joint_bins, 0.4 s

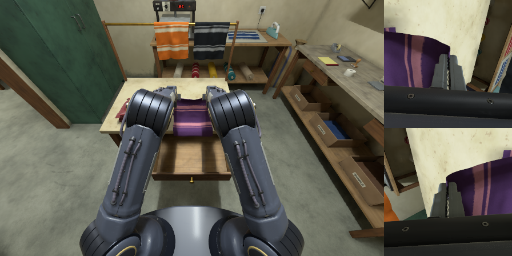R joints -38 60 -46 75 29 11 -98, 732 -100 972, 76 0 -65, -65 0 -76, 2. L joints -38 59 -45 75 29 11 -99, 732 105 972, 76 0 -65, 65 0 76, 2. Torso joints 499. Base. Head 0 50. Camera 51 0 1509, 64 0 -77, 0 -100 0

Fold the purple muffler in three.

133 139 120 106 141 143 123 0 134 137 125 107 128 141 133 0 128 128 128 128 128 128
